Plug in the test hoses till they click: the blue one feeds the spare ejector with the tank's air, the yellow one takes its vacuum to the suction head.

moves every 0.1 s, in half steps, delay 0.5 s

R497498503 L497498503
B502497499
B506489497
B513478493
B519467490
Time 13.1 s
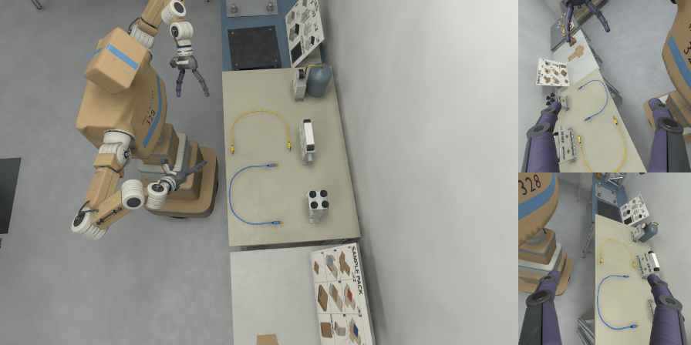C569 R434804374526565571593463500126t500426646i500574647e362780311 L434794449512567426413543525126t500575646i500426647e414752556

R501500490 B525458487
B528451485
B531445483
B532443482
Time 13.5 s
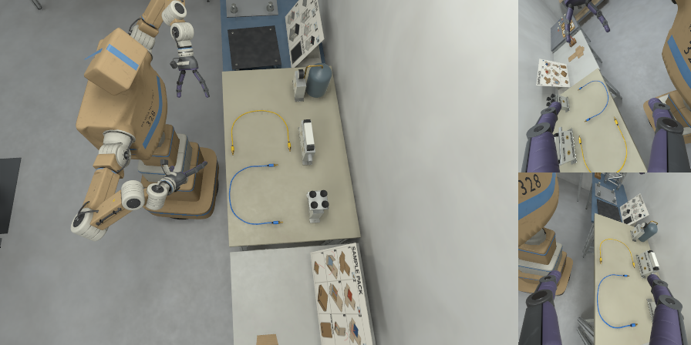C569 R434804372527565571593462500126t500426646i500574647e362780309 L435794447511566426413543525126t500575646i500426647e415752554

B533443482
B533444482
B528451484
B525456486
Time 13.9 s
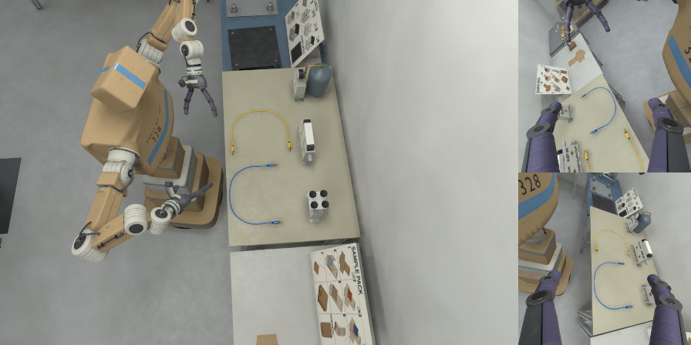C569 R441804349530565570593463496126t500426646i500574647e366780292 L445794424508567426414543529126t500575646i500426647e428752535

B520466490
B514476493
B507488496
hold
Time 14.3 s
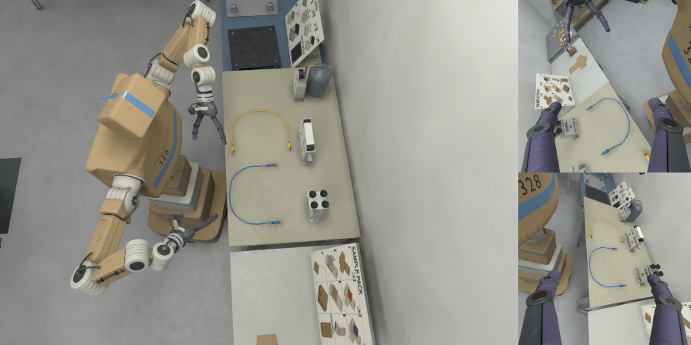C569 R448805320533565568592463491126t500426646i500574647e370780268 L455794395504567426416542533126t500575646i500426647e444752508

hold
hold
hold
hold
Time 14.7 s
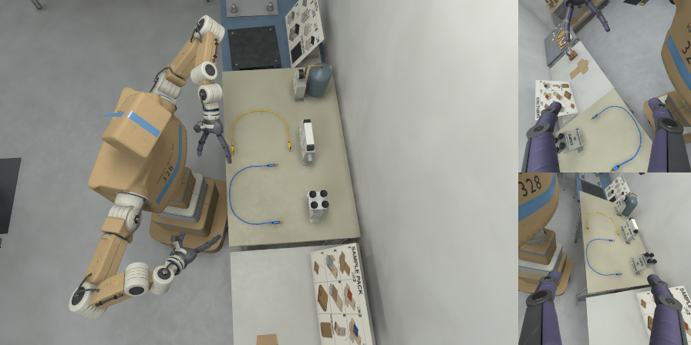C569 R451805305535565567592463488126t500426646i500574647e371780252 L460794379502567426417542535126t500575646i500426647e453752490

hold
hold
hold
L497498503
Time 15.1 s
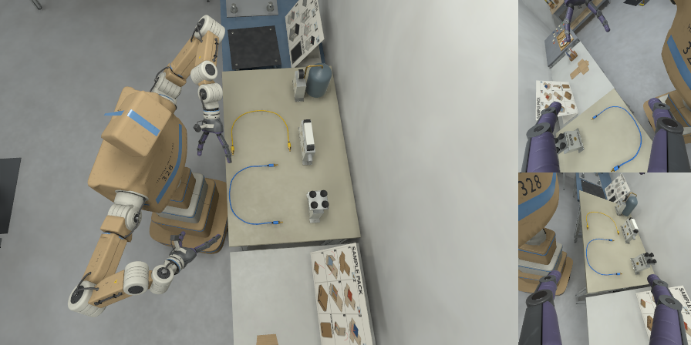C569 R450804306535565567592462489126t500426646i500574647e371780252 L460794380502566425417543535126t500575646i500426647e454752489

hold
hold
hold
R497498503
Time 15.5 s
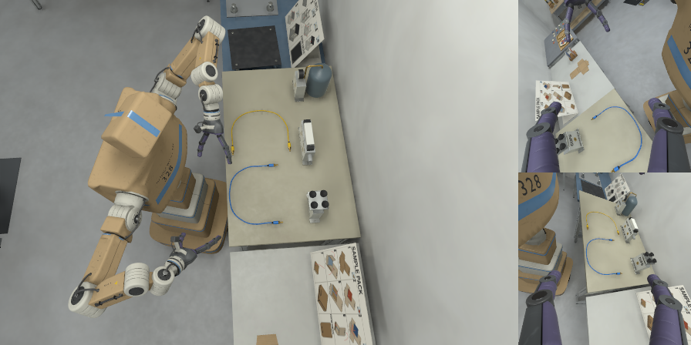C569 R451804305535565567592463488126t500426646i500574647e372780252 L460794379502567425417543535126t500575646i500426647e454752489

hold
hold
hold
hold
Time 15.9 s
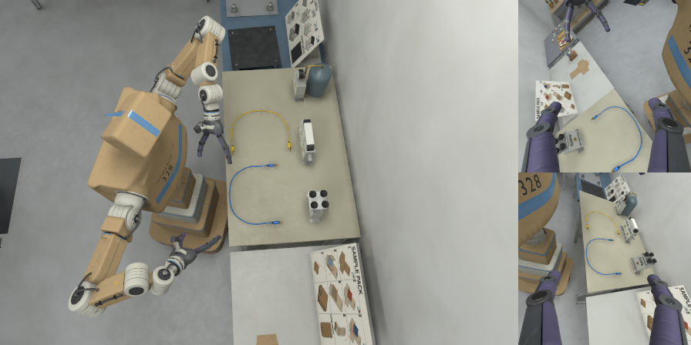C569 R451805305535565567592463488126t500426646i500574647e372780252 L460794379502567425417543535126t500575646i500426647e454752488

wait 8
R499500502493490502500t500502500i500498500 L492498504501492508500t500498500i500503500
R504504501486478504500t500512500i500488500 L489500504502482517500t500488500i500512500
R510518501476464504500 L489508509503468528500t500488500i500512500
R517530501469454503500t500510499i500490499 L491514514503460537500t500490500i500511500
R521540500466448500500t500507499i500490499 L496522520502456541500t500493500i500511500
R523546498466448497500t500506500i500489500 L502528525502454541500t500495500i500511500
R523548498468450494500t500505500i500488500 L508532528504454539500t500495500i500511500
R523550498468450492500t500506500i500488497 L511534527502456538500t500494499i500511498
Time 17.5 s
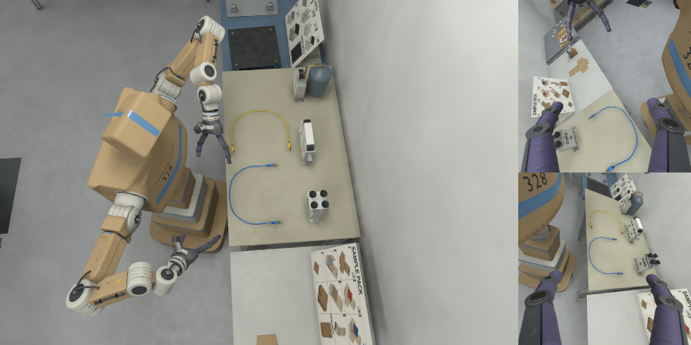C569 R451805305529569566593464497122t500430647i500569647e373772254 L459794379503567426412537531123t500570646i500431647e453751488

R524554496467450486500t500507500i500488493e570482538 L516540531502454538500t500493500i500511494e504516517
R524556496470450483500t500508500i500486486e564504520 L519542537500452537500t500492500i500512488e503518521
R522558495471450481500t500508499i500487487e556514508 L522544536500452537500t500492499i500512486e506522521
R522558495471448478500t500508495i500489491e550520503 L526546537500454537500t500492496i500511490e508526522
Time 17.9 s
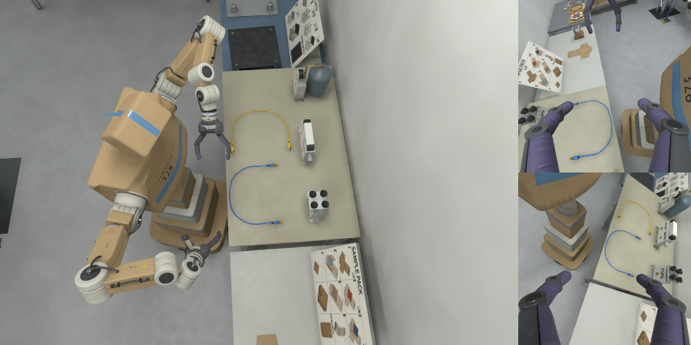C569 R455814304506583555587469538095t500443646i500555646e388753265 L459799383506570429401510502095t500558646i500446647e454752489

R524558496474450475500t500508492i500490497e540530492 L529548540499454536500t500492492i500509495
R521556497478450474500t500510489i500494499e531538482 L529550540500454534500t500491489i500503498
R519556495480450471500t500512489i500495500e521538478 L531550541500452534500t500488488i500503499
R519554493482450469500t500510492i500496500e511530481 L532550540499452533500t500490492i500502500
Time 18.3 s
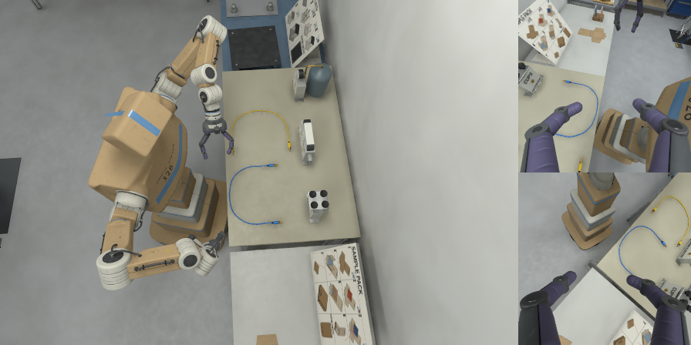C569 R460826302497593536565475572070t500451646i500537639e402748273 L463808389509573432406484470072t500549646i500461641e454755492

R519554493486450467500t500507496 L534552541499450533500t500493496
R518552494490448465500t500505499 L535552542497450531500t500499502i500503499
R515548494493448465500t500505500 L538552542497450531500t500498502i500514494
R512540495497450466500t500505500i500498500 L539550540497452531500t500498499i500499500
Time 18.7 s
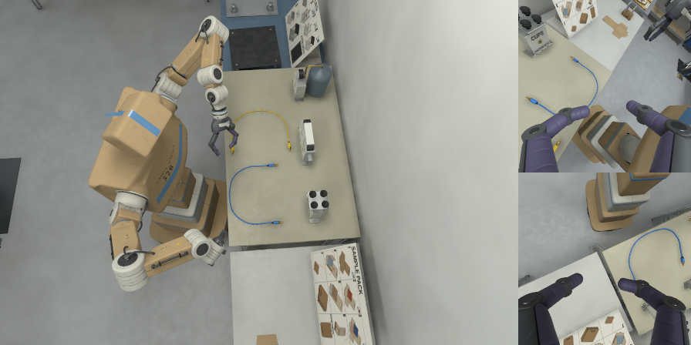C569 R466840301504599516525483595043t500465636i500524631e412756271 L470820398512576436433459438047t500536636i500473630e456763498

R509532495500456469500t500506498i500494497 L541550542496450530500i500496502
R507522495502464473500t500501499i500498499 L542550540495450527500
R501510498501472480500t500500501i500502501 L541552542495452527500
R498504499502480486500 L545552543495450527500e502526510
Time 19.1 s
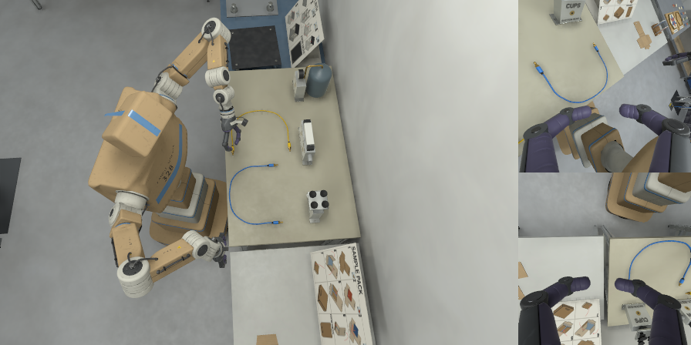C569 R471851299520597511490491599031t500474630i500521631e412760267 L477830405515578439465447423036t500528631i500475630e457768502

R499500502i500503501 L547550544495450527500
L548550543494450526500
L549552544494450526500
L551550542492450525500
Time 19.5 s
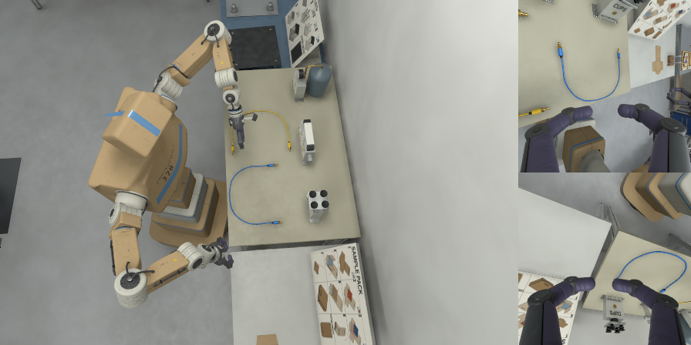C569 R474858298535592518458498591021t500480629i500517629e406769259 L486841414518580443506441419034t500526630i500476630e458776506

R497496500500498500500 L553550542492450525500
L553550542494450523500
R497498500 L552550541492448522500
L552550541492448522500
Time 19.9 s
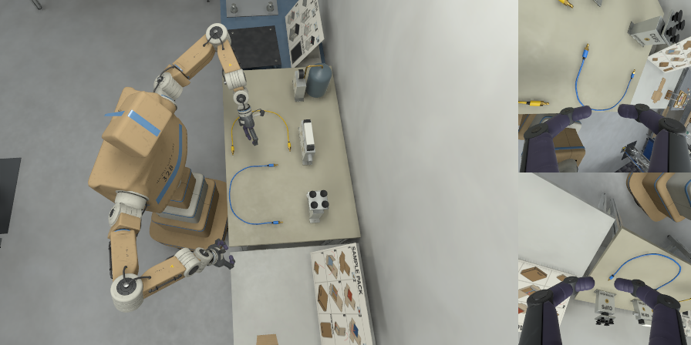C569 R474859298539589522450500587026t500479630i500521631e403772257 L498854424521582447550445434035t500526630i500475631e458784509

L552550538491448524500
L551550535489448522500e519520480
L551550532489446519500e519524477
L550548531489446519500
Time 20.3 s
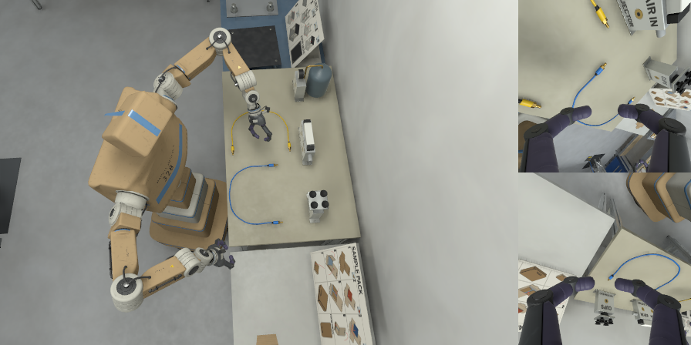C569 R474859298539589523450500586026t500479630i500521631e403772257 L508864431524584451576453456035t500526630i500475631e459788508

L546548526489446519500
L547544521489446519500
L544544516489446519500
L541542511487446518500
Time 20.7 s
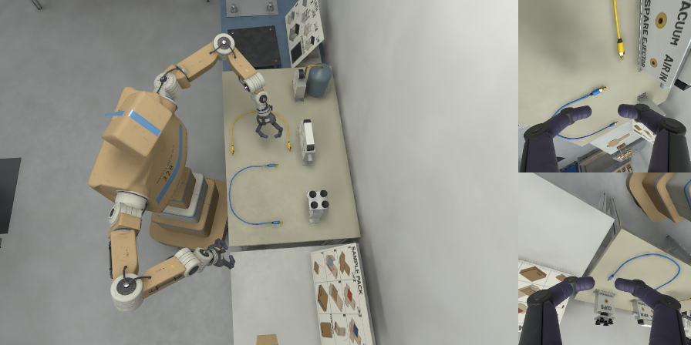C569 R474859298539589523450500586026t500479630i500521631e403772257 L519875439527585454594466491035t500526630i500475631e462794506

L533536507487452515500
L526528503490460512500
L518520500494470508500
L511514499495478506500
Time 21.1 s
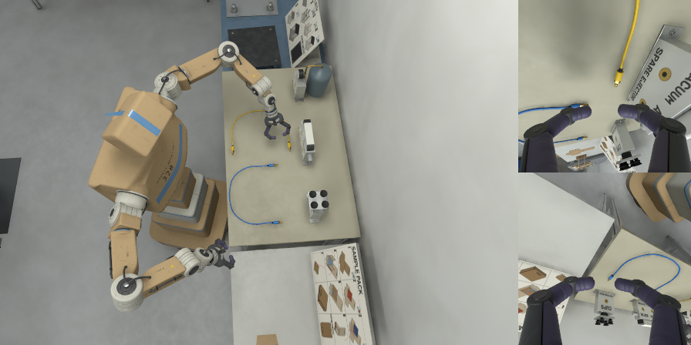C569 R474859298539589523450500586026t500479630i500521631e403772257 L530885445530586459593481530035t500526630i500475631e466800501

L506504499
hold
hold
hold
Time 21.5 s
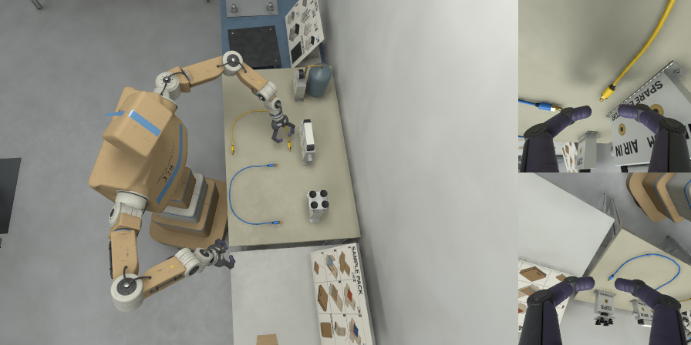C569 R474859298539589523450500586026t500479630i500521631e403772257 L538894446533587462579497561035t500526630i500475631e469807495

hold
L497496500
R496494502 L497494500
L496494502
hold
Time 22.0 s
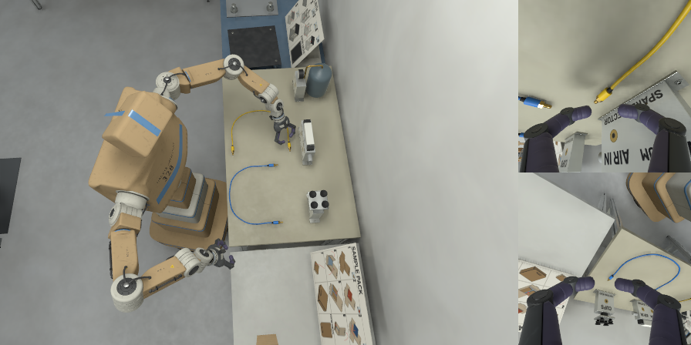C569 R474859298539589523450500586026t500479630i500521631e403772257 L540896446534587464573500569035t500526630i500475631e470809493

hold
hold
L499508494
L502522491
L506530490
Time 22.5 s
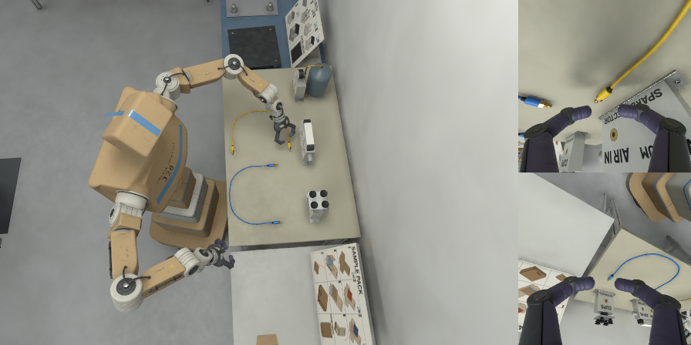C569 R474859298539589523450500586026t500479630i500521631e403772257 L540895446534587464573500569035t500526630i500475631e470809493

L508532491
L509532489
L506528490t500495500i500505500
L505520491
L502514494i500505500
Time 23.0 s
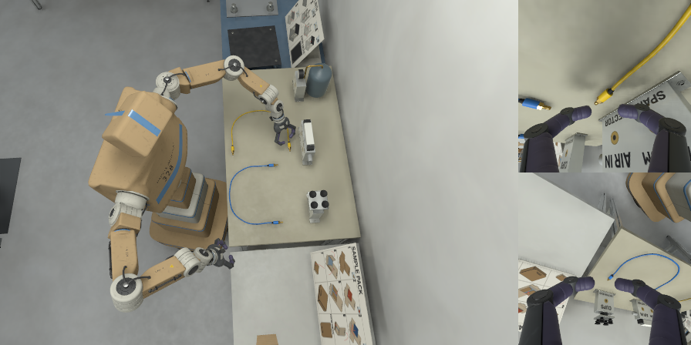C569 R474859298539589523450500586026t500479630i500521631e403772257 L540898446534587464573500569035t500526630i500475631e471810492

Lt500498500i500505500
L498500499t500498500i500505500
Lt500497500i500505500
Lt500499500i500502500
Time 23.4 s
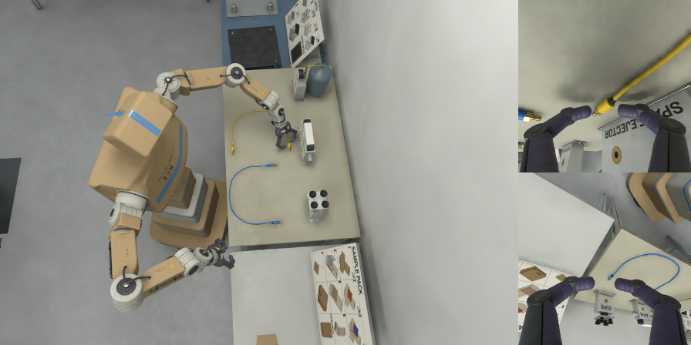C569 R474859298539589523450500586026t500479630i500521631e403772257 L542905443534587464573500569033t500525630i500476631e472815486

Lt500494496i500511494
Lt500487492i500522486
Lt500482488i500527479
Lt500487493i500521485
